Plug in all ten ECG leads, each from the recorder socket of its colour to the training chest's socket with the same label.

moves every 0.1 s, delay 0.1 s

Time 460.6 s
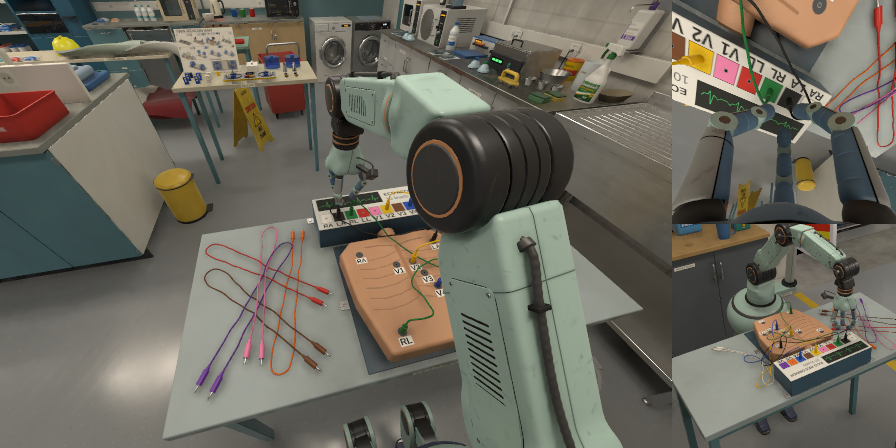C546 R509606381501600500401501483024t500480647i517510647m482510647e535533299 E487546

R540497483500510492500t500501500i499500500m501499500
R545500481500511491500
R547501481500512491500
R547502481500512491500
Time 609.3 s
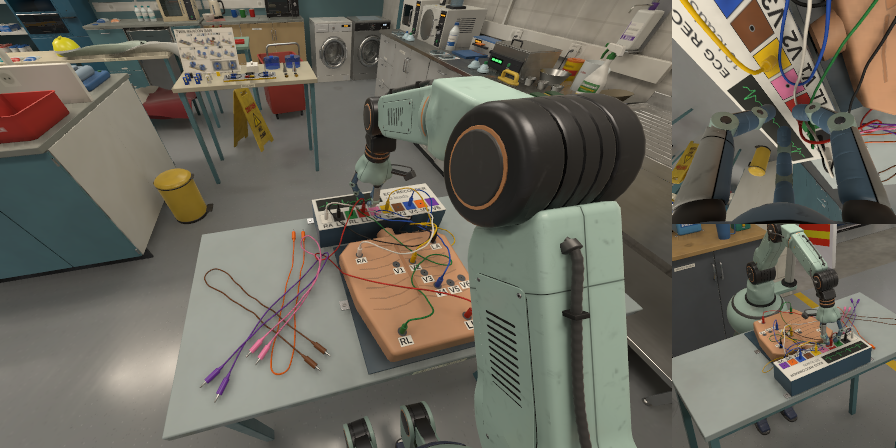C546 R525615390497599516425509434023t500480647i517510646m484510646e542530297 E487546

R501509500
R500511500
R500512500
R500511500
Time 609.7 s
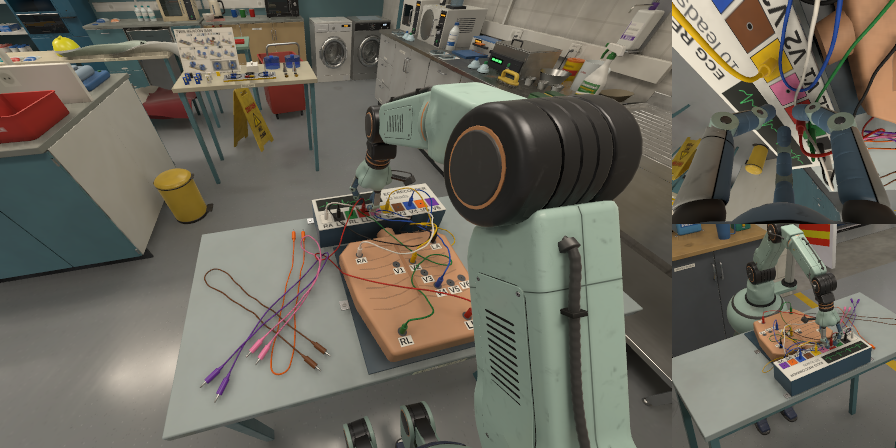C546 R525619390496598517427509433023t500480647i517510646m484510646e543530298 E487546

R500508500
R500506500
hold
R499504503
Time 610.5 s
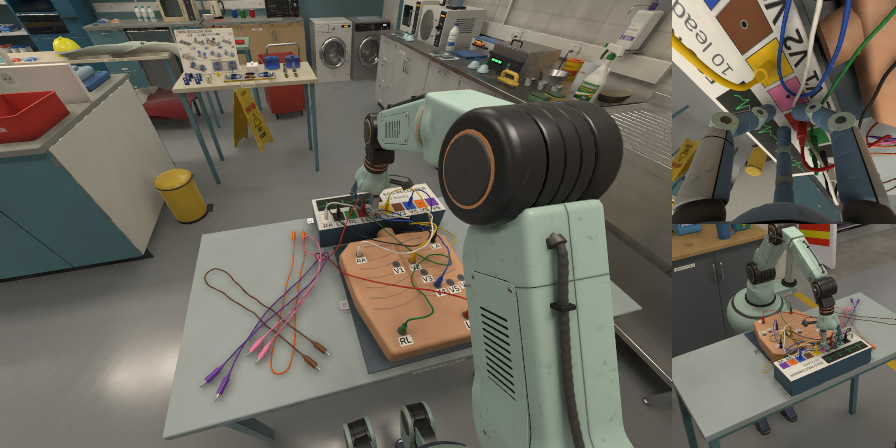C546 R525622391496598517427509433023t500480647i517510646m484510646e542532300 E487546

R498504507
R498505508i499500502
R498506508
R499506506i497499501
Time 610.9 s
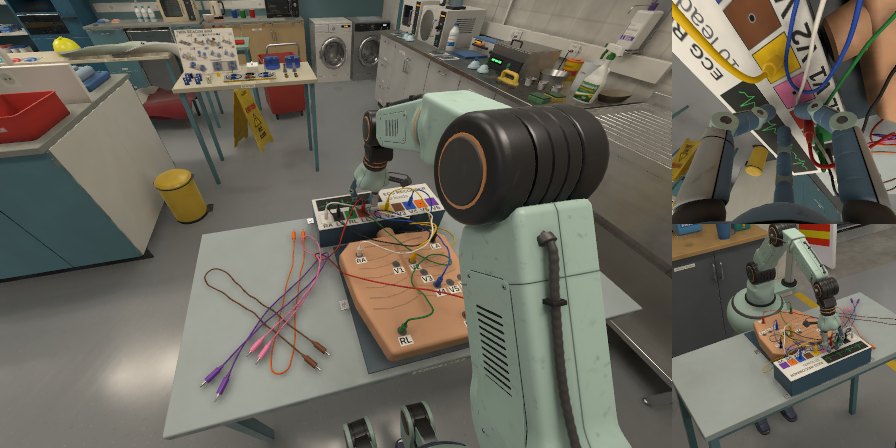C546 R525622393496599517427509433025t500480647i520511647m484510646e542533302 E487546

hold
R499506504i496498501
Ri496498500
Ri496497500
Ri496497500
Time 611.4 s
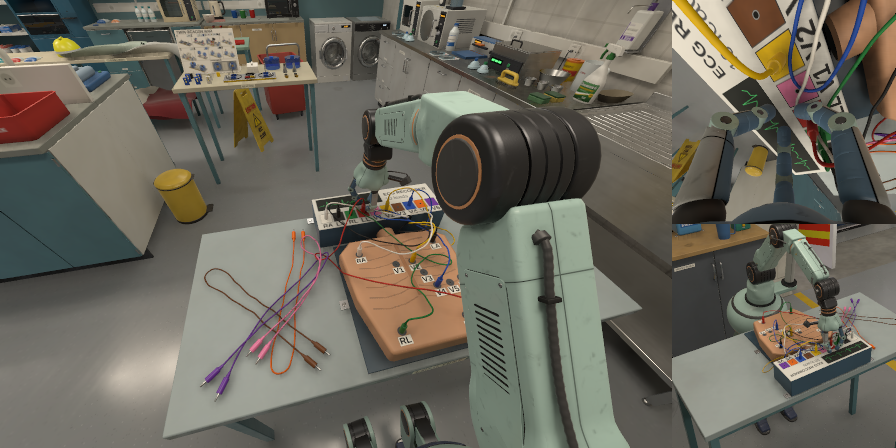C546 R525622394496599516427509433024t500480647i518511647m484510646e542534303 E487546

hold
hold
hold
R500501502i500500501
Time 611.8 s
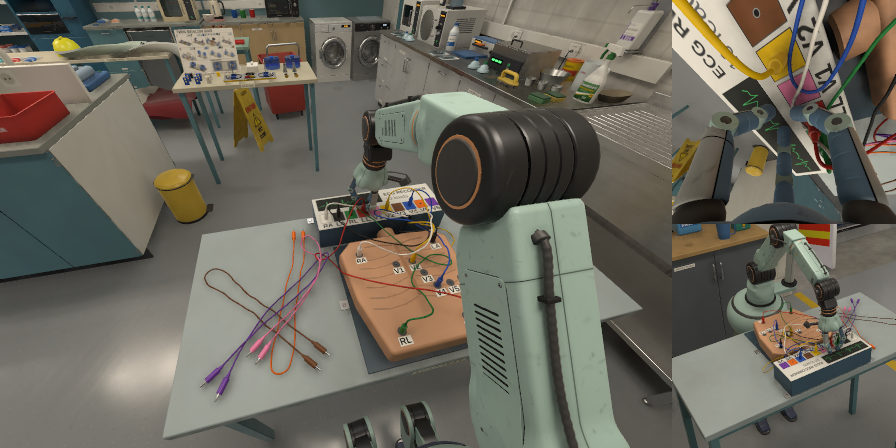C546 R524622394496599517427509433021t500480647i514508646m484510646e542534303 E487546

R500497502i501501501
R500494502i502501501
R500491501
R500493500i501501500
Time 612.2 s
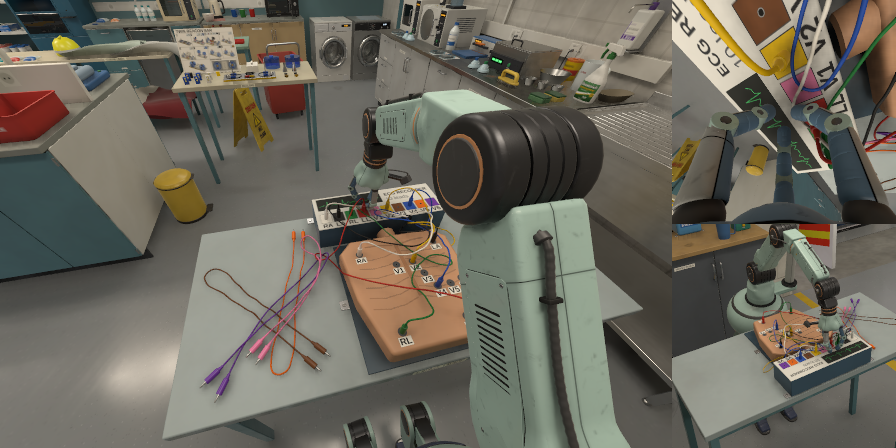C546 R525621394496598517427509433022t500480647i516509647m484510646e542534302 E487546

Ri501501499
hold
hold
R499494498499500499500
R498487495497500499500
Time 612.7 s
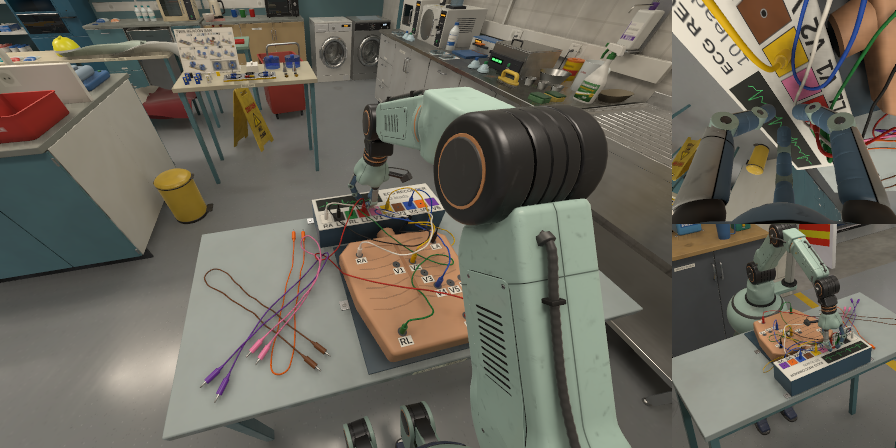C546 R525619394496598517427509433023t500480647i517510647m484510646e542533301 E487546

R496487490493500498500
R495491487490500498500
R495496488491500498500
R496500490493500499500
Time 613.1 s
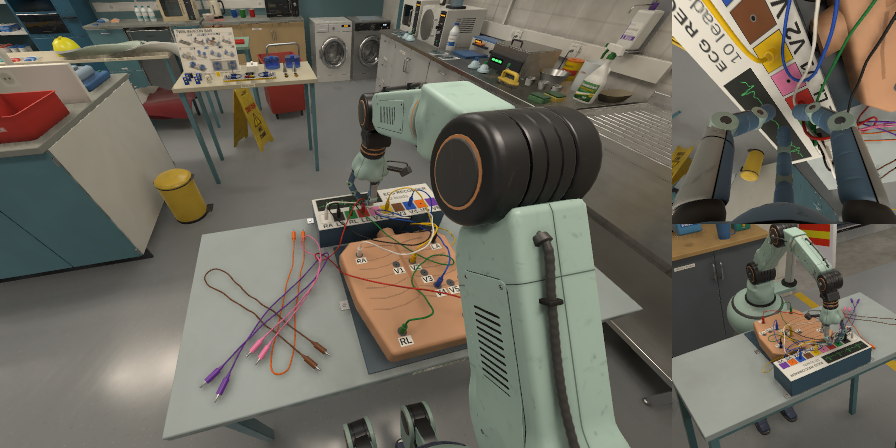C546 R523615390499600508427505432023t500480647i517510646m484510646e541534302 E487546

R497502493495499499500
R498502496
R499502498499500500500
hold
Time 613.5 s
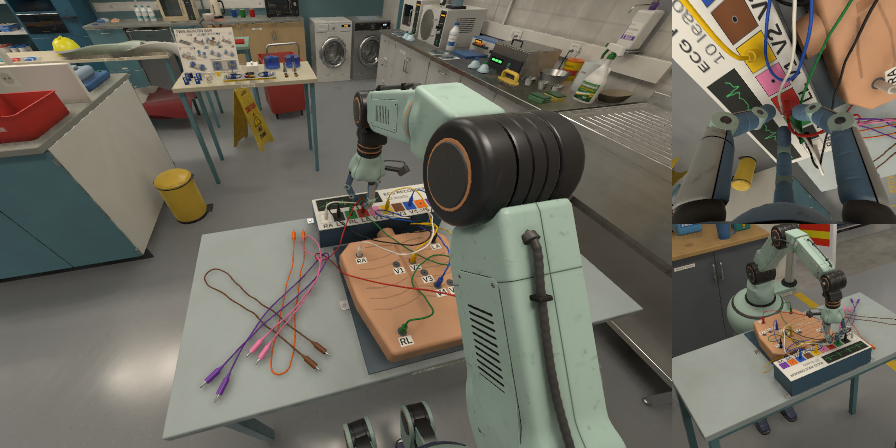C546 R522615387500600501427501431023t500480647i517510646m484510646e540535303 E487546

hold
hold
hold
R499501499499500500500t500506500i496498500m504498500
R499502499
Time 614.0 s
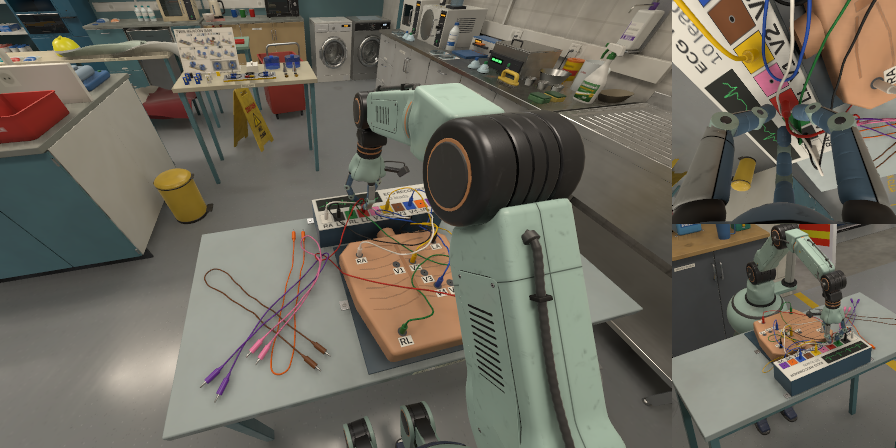C546 R522615386500600501427501432023t500481647i517510646m484510646e540535303 E487546

R499502499t500506500i496497500m504497500
Rt500506500i496497500m504497500
Rt500506500i496497500m504497500
Rt500506500i496498500m505497500
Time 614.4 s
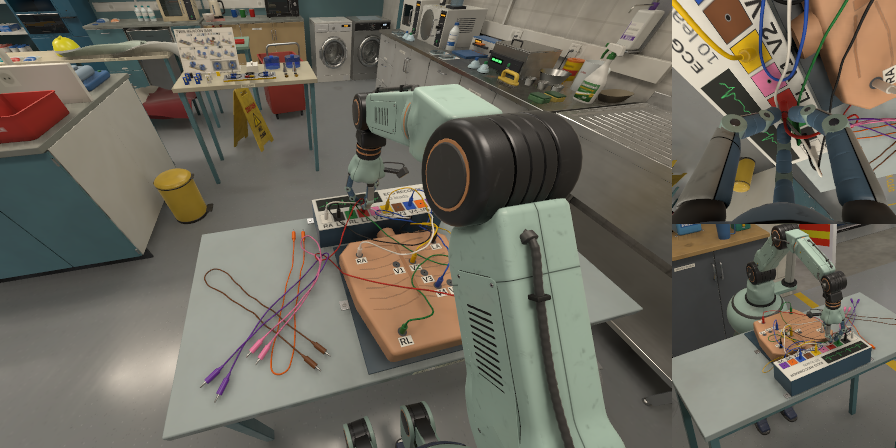C546 R522616386500600500427500432010t500489647i512507647m488507647e540535303 E487546

R500501500t500501500i495498500m505497500
Rt500500499i499500500m505497500
R500504500i500500499m506497499
R501507500m507496499
